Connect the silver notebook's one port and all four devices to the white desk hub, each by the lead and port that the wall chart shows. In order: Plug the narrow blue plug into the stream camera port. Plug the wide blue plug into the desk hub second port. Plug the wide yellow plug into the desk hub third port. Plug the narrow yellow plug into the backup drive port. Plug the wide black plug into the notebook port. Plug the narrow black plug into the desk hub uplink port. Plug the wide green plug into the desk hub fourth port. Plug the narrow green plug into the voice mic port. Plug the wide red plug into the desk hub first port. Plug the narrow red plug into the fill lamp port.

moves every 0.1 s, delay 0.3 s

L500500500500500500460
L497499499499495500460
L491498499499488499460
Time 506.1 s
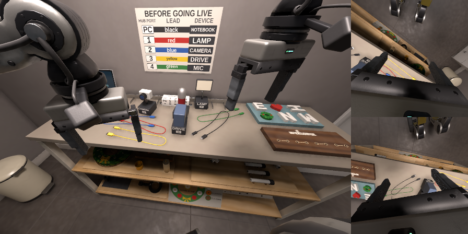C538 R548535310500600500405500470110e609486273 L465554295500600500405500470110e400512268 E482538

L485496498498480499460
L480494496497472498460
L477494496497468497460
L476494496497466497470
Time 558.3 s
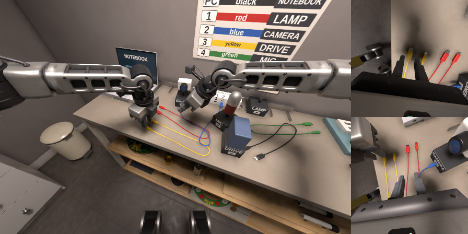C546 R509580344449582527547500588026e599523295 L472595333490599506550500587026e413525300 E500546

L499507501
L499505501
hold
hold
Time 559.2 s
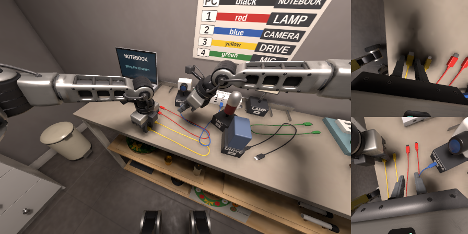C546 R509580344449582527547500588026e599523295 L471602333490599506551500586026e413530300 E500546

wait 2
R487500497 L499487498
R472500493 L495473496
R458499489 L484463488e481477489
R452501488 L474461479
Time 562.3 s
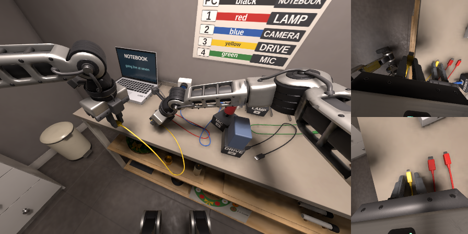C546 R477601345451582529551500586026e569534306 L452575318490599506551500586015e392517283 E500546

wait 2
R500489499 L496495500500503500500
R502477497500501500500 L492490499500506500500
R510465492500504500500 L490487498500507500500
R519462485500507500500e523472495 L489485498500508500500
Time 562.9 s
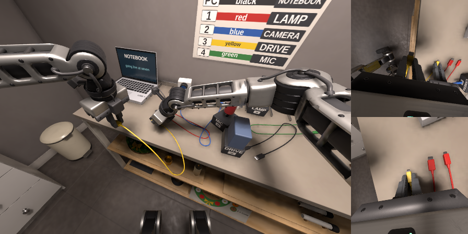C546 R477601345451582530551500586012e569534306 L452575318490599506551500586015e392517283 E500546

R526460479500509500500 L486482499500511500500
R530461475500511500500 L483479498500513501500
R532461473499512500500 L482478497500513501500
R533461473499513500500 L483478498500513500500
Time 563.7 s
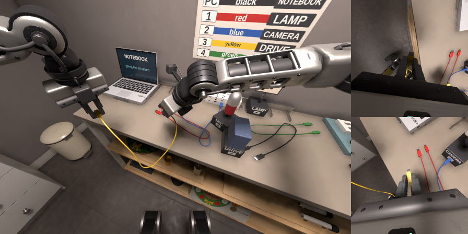C546 R495571330458581540570500572012e589516299 L441561316492599509574500567015e384514273 E500546

R523474481500509499500 L491488500500507500500
R516482487500506499500 L492490499500505501500
R508491494499503500500 L496495499500503501500
L499499500
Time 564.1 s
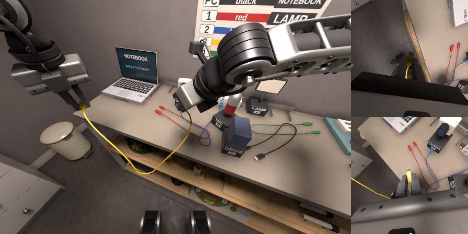C546 R508555319466581547581500559012e599505290 L435553316494599510585499553015e381514267 E500546

hold
hold
hold
hold
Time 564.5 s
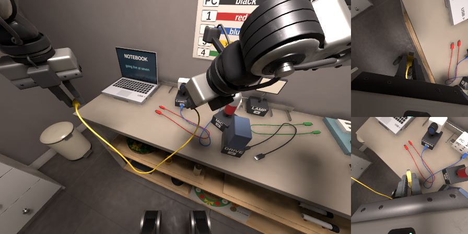C546 R512550315469582548584500554012e602503287 L433550315494599511587500549015e381513266 E500546

hold
B500500499
B500500493
B500500483
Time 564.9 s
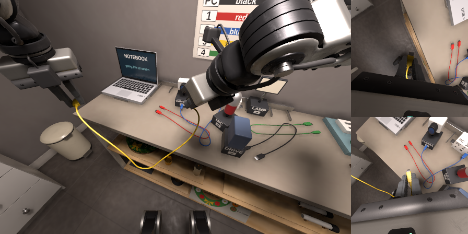C546 R512550315469582548584500554012e602503287 L432550316494599511587500549015e381513266 E500546

B500500473
R501500500 B500500463
B500500453
L501500501 B500500444
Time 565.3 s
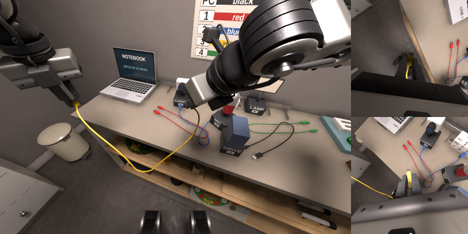C546 R512550315469582548584500554012e602503287 L433550316494599511587500549015e381513266 E500546

R501500500 B500500437
L501500500500501500500 B500500432
B500500427
B500500423
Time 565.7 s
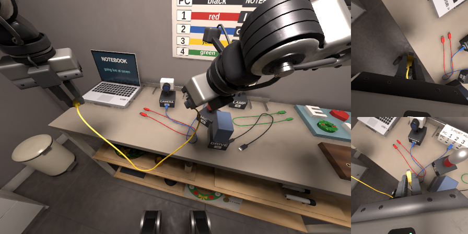C546 R513550315469582548584500554012e602503287 L433550316494599511587500549015e381513266 E500546

B500500420
R501499500500501500500 B500500420
B500500421
B500500423
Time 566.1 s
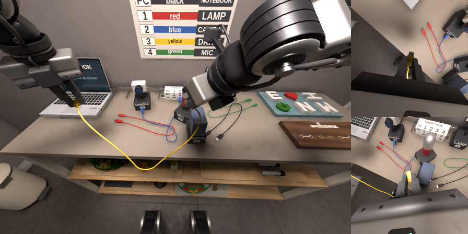C546 R513550315469582548584500554012e602503287 L433550316494599511588500548015e381513266 E500546

B500500426
B500500431
R499500500 B500500438
B500500445
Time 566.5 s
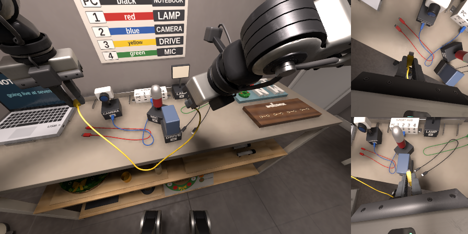C546 R513550315469582549584500553012e602503287 L433550316494599511588500548015e381513266 E500546

B500500453
L499500500500500499500 B500500462
B500500472
R499500500 B500500483
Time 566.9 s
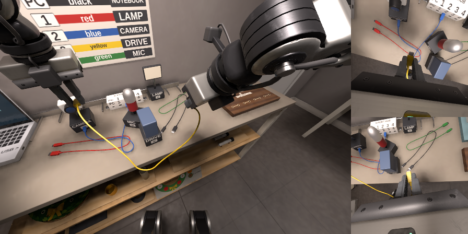C546 R513550315469582549584500554012e602502287 L433550316494599511588500548015e381513266 E500546

R499500500500499499500 L499500499500499500500
hold
R499500500500500500500
hold
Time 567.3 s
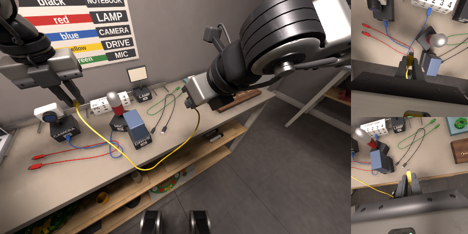C546 R513550315469582549584500554012e602502287 L433550316495599511588500548015e381514266 E500546

hold
R491490496 L489501507
R480480491 L477502514
R466473486 L463504521
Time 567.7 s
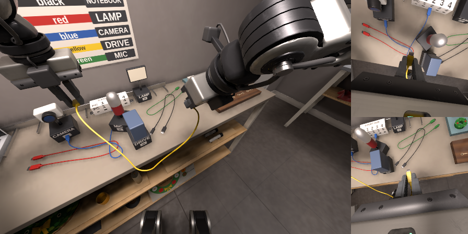C546 R512550315469582548584500554012e601502287 L432550315495599511587500549015e381514266 E500546

R457473482 L456505529
R450486478e445474511 L459504539
R448505477e441482511 L468504547
R459530482500499500500e449498513 L486507554
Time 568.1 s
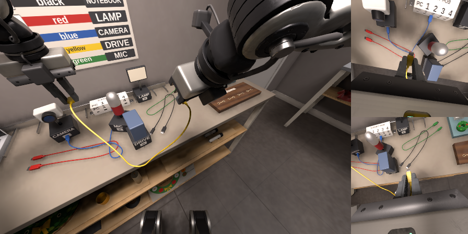C546 R504543312469582548584500554012e593496290 L424551321495599510587500549015e379516264 E500546

R472550488e461513516 L502513555
R482560492e466523516 L518526546
R485562493e467528515 L528539534
R485561492e467530513 L533545526
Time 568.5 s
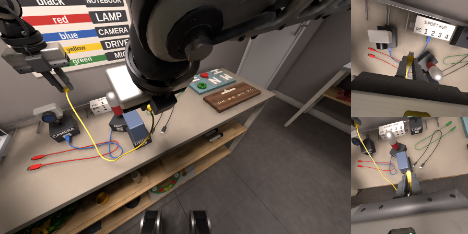C546 R484544303470582549584499554012e570489296 L410553340495599510587499549015e384516271 E500546

R486557493 L534546523
R489545494500499501500 L533545520501499500500
R493532496 L529543517
R497516498 L520536509
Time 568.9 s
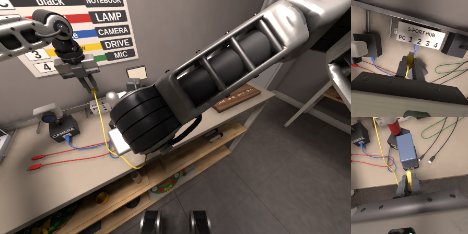C546 R476570300469582548584499554012e554500302 L420568356494599510587500549015e393519285 E500546

R499505499 L510528502
L504519499
L502512499
L501508499
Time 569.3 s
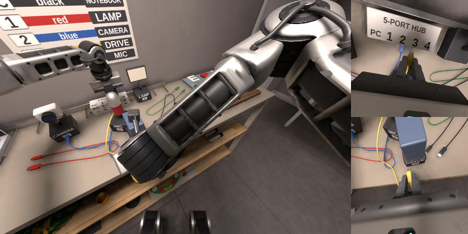C546 R473585298468582548583500555012e547510304 L431586362494599510587500550015e402526293 E500546

L500505499
L500503499
hold
hold
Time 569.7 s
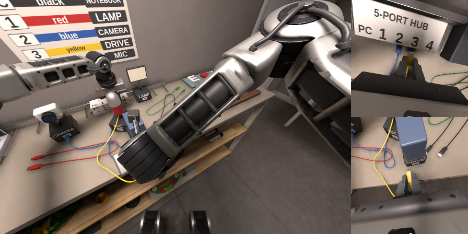C546 R473585298468582548583500555012e547510304 L433592362494599511587500550015e402529293 E500546

hold
L500506501
L500512502500501500500
L500512502
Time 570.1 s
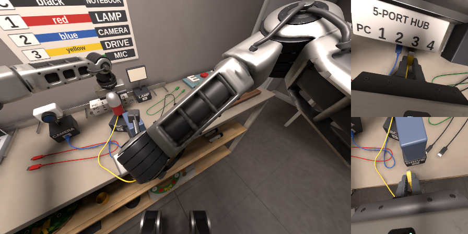C546 R473585298468582548583500555012e547510304 L433593362494599511587500550015e402529293 E500546

L499508502
L499505502
L499503502
L499501502
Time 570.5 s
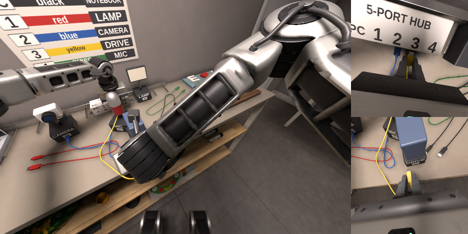C546 R473585298468582548583500555012e547510304 L432597363494599511587500549015e403531293 E500546

hold
hold
hold
L499500502
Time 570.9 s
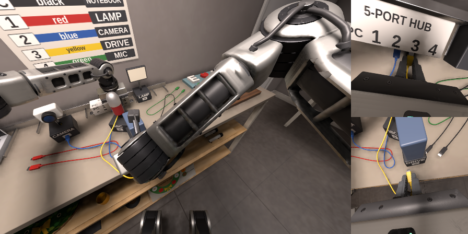C546 R473585298468582548583500555012e547510304 L432598363494599511587500549015e403531294 E500546

L497500505
L497500507
L497500506
L497499505
hold
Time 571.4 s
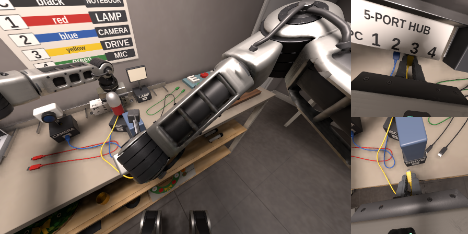C546 R473585298468582548583500555012e547510304 L431598365495599510587500549015e404531294 E500546

hold
L496499507
L495499509
L495499509
R500501501
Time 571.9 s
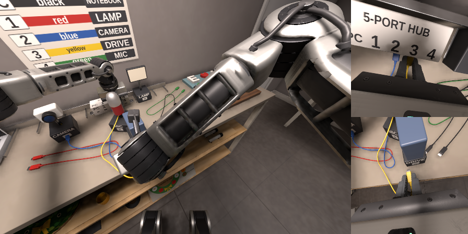C546 R473585298468582548583500555012e547510304 L431598365495599509587500549015e405532295 E500546

hold
hold
L499499501
L501499498
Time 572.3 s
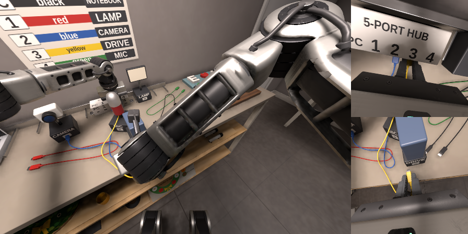C546 R473585298468582548583500555012e547510305 L430598367495599509587500549015e406532296 E500546

hold
L501499498
hold
hold
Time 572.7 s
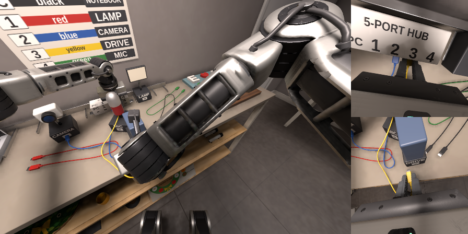C546 R473585298468582548583500555012e547510304 L430598366494599511587500549015e405532295 E500546

R509499495 L501499498499500500511
R518498490 L501499499
R523501490e512496500 L501500501
R522506492 L500499501
R513510498 L501488497500501500500e497490499
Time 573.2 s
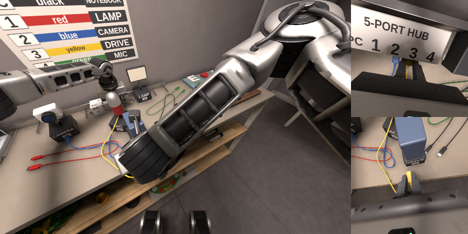C546 R474585297468582548583500555012e548510304 L430598366494599510587500549026e405532295 E500546

R502512504 L503473495500503500500
R497511506 L503459495500510500500
R496508505 L502450496500518500500
R498505503 L500444498499525500500
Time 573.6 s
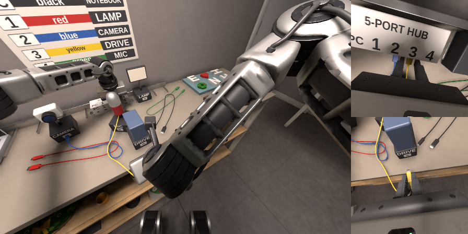C546 R482587294468582548583500555012e553510305 L431596366494599510587500548026e405530295 E500546

R499503502 L501441499499530500500
R499502501 L502441498499532500500
L504444494499533500500
L510452487499534500500
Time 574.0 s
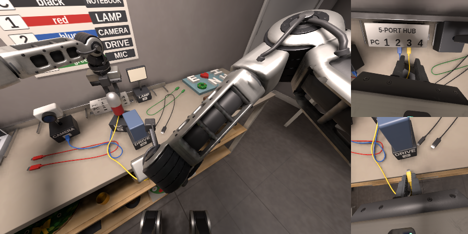C546 R481591296468582548583500555012e552513305 L432576364497599511597500526026e402522293 E500546

L516461481500534500500
L522472473500533501500
L527481465499533501500
L532489458499533500500
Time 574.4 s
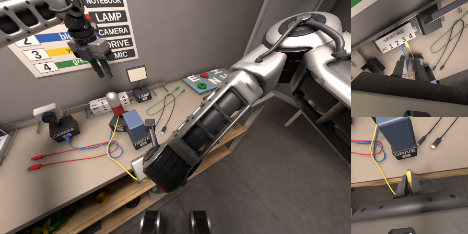C546 R481591297468582548583500555012e552513306 L434552361503599510597500477026e403513292 E500546

L536496454499532500500
L538500452499532500500e495496494
L538503453499532500500e499497498
L533511459499532501500
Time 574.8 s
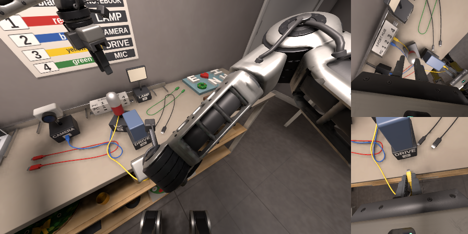C546 R481591297468582548583500555012e552513306 L445543347507599508574500433026e399510288 E500546

L526522467499532501500
L516537480499530500500
L506547492499526500500
L501543499499516500500
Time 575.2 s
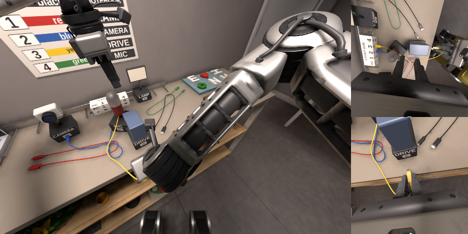C546 R481591297468582548583500555012e552513306 L460544328508600504534501406026e398509287 E500546

L501531500499507499500
L500516500
hold
L500500500
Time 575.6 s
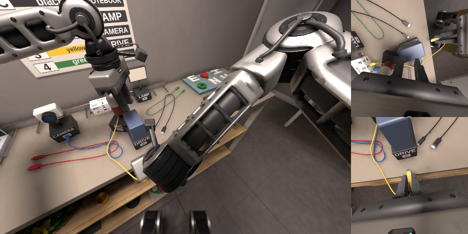C546 R481591297468582548583500555012e552513305 L464561322508600500498500400026e397518288 E500546

hold
R499501502 L500500500501500500474
R494507510 L500503501
R488513518500501500500 L499506502
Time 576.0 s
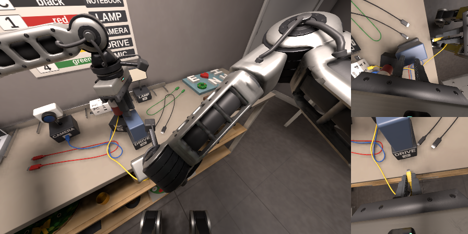C546 R481591297468582548583500555012e552513306 L464565322509600499497500400026e397520288 E500546

R486513521e492507500 L499508502
R488510518 L499508501
R493504511 L499508500
L500508501
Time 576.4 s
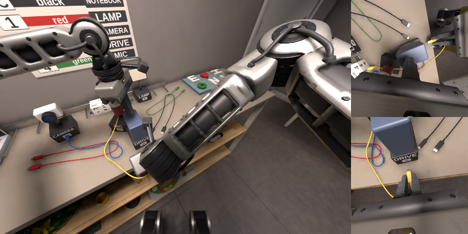C546 R477595302469582548584500554012e551515306 L464567323509600500496500400000e396520288 E500546

L500509501
R500500500 L500510500
L500512500
L500517499e500503500
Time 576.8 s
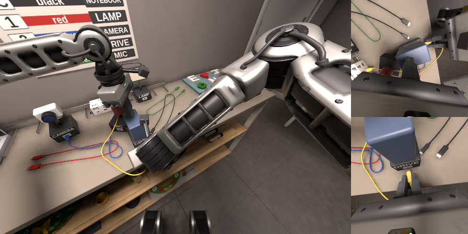C546 R475596306469582548584500554012e549516306 L464570323509600500496500400000e396522288 E500546

hold
L500518499
L500518499498500500500
hold
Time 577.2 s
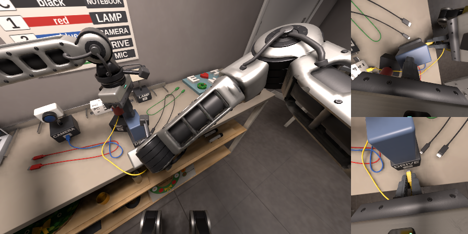C546 R475596306469582549584500554012e549517307 L464571324509600502497502400000e396522289 E500546

hold
hold
R499500502
R499500503
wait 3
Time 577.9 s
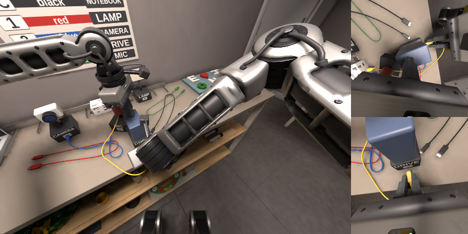C546 R475596306469582549584500554012e549517306 L464570324508600501496502400000e396522289 E500546

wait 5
R498501504
R496501507
R495501507
R495501507
R497501506
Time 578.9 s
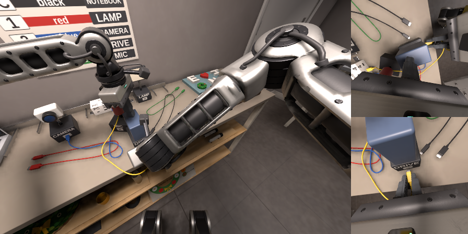C546 R474596307469582549584500554012e549517306 L464570324508600501497502400000e396521289 E500546

R497501506
hold
hold
R496501508
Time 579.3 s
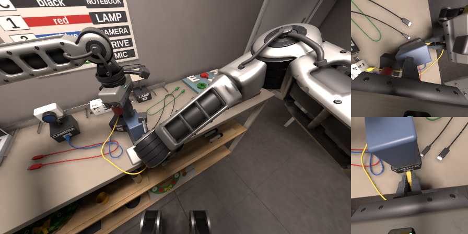C546 R473596308469582548584500554012e549517307 L464570324508600502497502400000e396522289 E500546

R494501511
hold
hold
hold
R499501504
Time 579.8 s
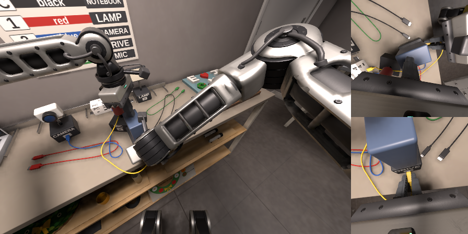C546 R473596309469582548584500554012e548517307 L464570324508600502497502400000e396522289 E500546

R501500501
R501500500
hold
hold
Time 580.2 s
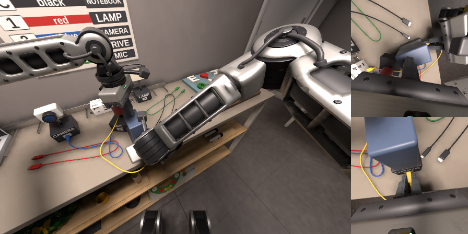C546 R473596309469582548584500555012e549517306 L464570324508600501497502400000e396521289 E500546

R500500500500500500515 L500505500498500500526
L501493500498503499500
R500500501 L507486503499513497500
R501498499 L513485507500524496500
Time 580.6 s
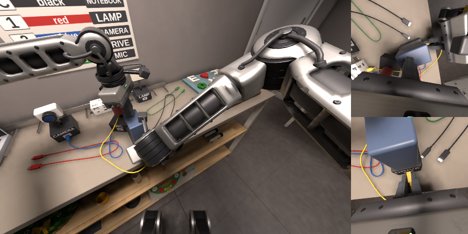C546 R473596309468582548584500555012e549517306 L464570324508600501497501400000e396521289 E500546

R506490494499498499500 L517496510499531496500
R513482489499494499500e515480498 L518506510498534496500
R523481490499483499500e535473496 L518511510498534495500
R531485493498472498500 L518511510498534495500
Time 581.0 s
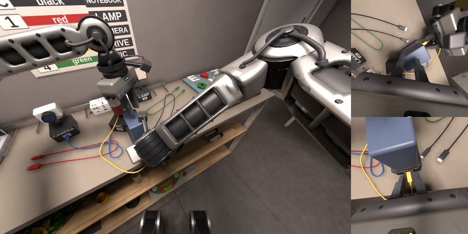C546 R474596308468582548584500555027e549517306 L468565325511599497472500404026e399520290 E500546

R534490496497467497500 L518512510497535497500
R532494497497467496500e545469483 L517511510497534497500
R525496499498473497500e525468482 L514509508497527498500
R517497500499479498500 L510507505498520499500
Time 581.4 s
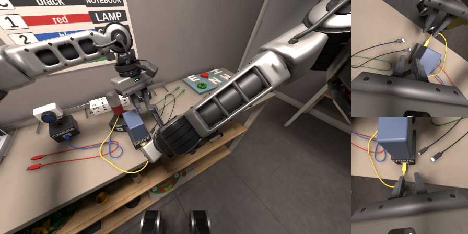C546 R484588304458584535564500577027e563507304 L475570330514598486429500430026e407524296 E500546

R515499499499482498500e495468484 L508507504498517499500
R515498500499483498500e491469485 L507506505498516499500
R515497502500485498500e503486490 L508505505498516499500
R514498502500485498500 L508505505498515500500
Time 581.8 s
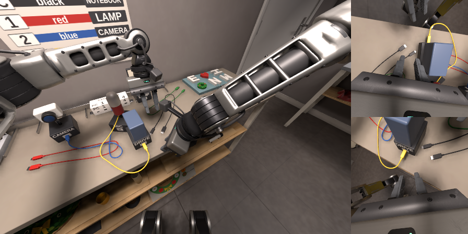C546 R494586304452586516531500595027e576494297 L481573332509597477408500462026e417526302 E500546

R514499499500484498500 L508506505498515500500
R513499498500484498500e537533503 L508505504499515500500
R516498499500482497500e534534501 L509506505498517500500
R523497499500475497500e532531497 L512508507497523500500
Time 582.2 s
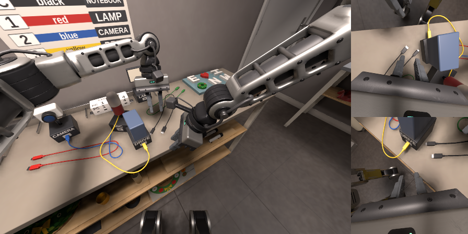C546 R500585304452587504508500600027e579489293 L484576335504596472401500484026e425527305 E500546

R530496500501468497500 L514512507496526500500
R532496499501465496500 L511517504497521501500
R532496499502464496500 L506519501499514501500
R531496499502464496500 L501516499
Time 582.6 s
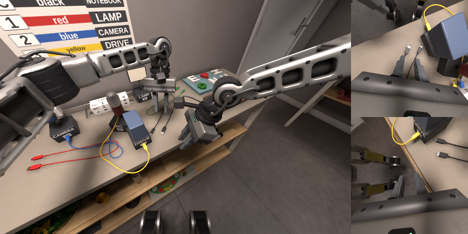C546 R509584303456589489476500597027e594502292 L489579337495595468401500515026e435528307 E500546

R531495500503465497500 L500512498
R531496500503466497500e503499497 L499509498500500500500
R529496500503469498500e502496497 L499505499
R522497500503475498500
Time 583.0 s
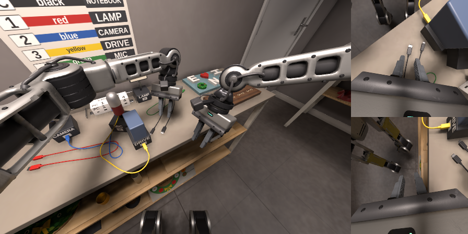C546 R523582303472592472431500572027e601509290 L491586337489594468405500531026e443531307 E500546

R515498500502483499500 L500500500
R507499500501491499500 L500501500
R502500500
hold
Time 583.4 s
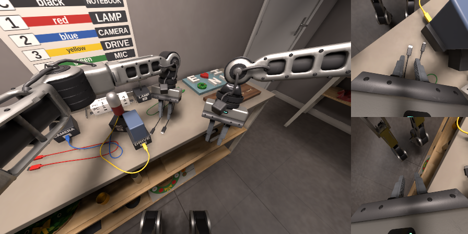C546 R534580303486594468408500538027e603508289 L491588337489594468405500532026e443532307 E500546

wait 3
R500500499
hold
hold
L499511495
